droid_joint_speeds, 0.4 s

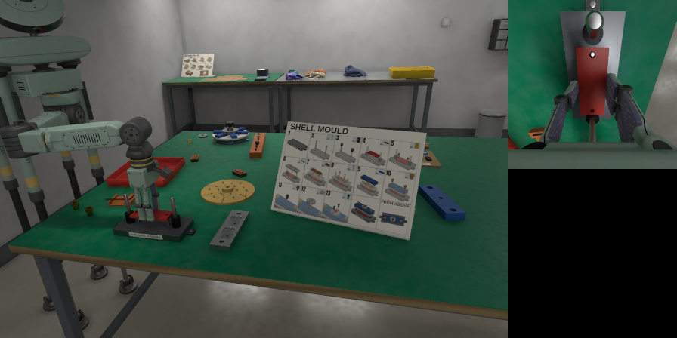R joints 53 92 -87 83 -88 94 11, 801 -117 69, 0 0 -100, 32 -95 0, 45. Torso joints 606. Base. Camera 1558 -678 552, -52 77 -38, 84 54 -5

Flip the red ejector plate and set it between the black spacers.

[0.01, -0.08, -0.07, 0.02, -0.07, -0.08, 0.00, 0.70, 0.000, 0.000, 0.000, 0.000]
